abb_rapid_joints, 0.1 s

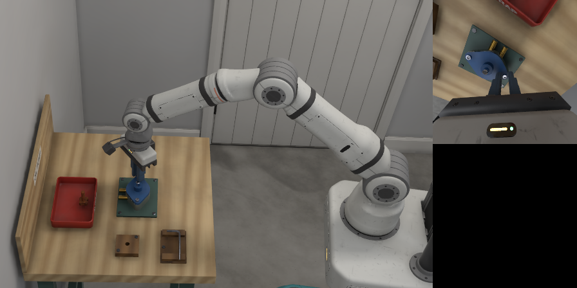R joints 4 48 76 0 56 132, 707 -41 53, -1 0 -100, 69 -72 -1, 15. Torso joints 495. Camera 493 1197 1427, 1 -71 -70, -99 -10 9
MoveAbsJ [3.6,48.0,76.4,0.1,55.9,132.4], vmax, fine, tool0;
g_MoveTo 14.7;
Set_torso [494.7];

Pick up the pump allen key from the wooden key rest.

MoveAbsJ [3.6,47.4,76.2,0.1,56.7,132.4], vmax, fine, tool0;
g_MoveTo 22.7;
